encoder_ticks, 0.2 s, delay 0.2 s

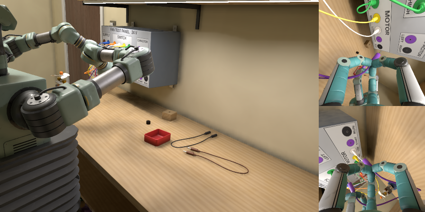R joints 109 10 -93 102 -154 90 104, 602 83 235, 79 22 -57, -58 59 -57, 1, tips 0 -7 130, 8 3 133, -9 4 133. L joints 111 48 -86 102 -112 65 38, 623 160 301, 67 -45 -59, 70 13 70, 1, tips 0 7 130, 8 -3 133, -10 -4 133. Torso joints 239. Base. Camera -333 -867 533, 77 56 -31, 60 -80 5
3284,2160,990,3205,299,3076,3228,1,0,-7,130,8,3,133,-9,4,133,3305,2598,1067,3205,772,2791,2486,1,0,7,130,8,-3,133,-10,-4,133,239,0,0,2048

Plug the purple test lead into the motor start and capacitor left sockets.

3228,2120,1000,3029,313,2976,3154,0,0,-2,127,-6,-3,122,5,-3,121,3345,2471,1073,3017,814,2834,2402,0,0,1,126,-6,3,121,4,2,122,239,0,0,2048
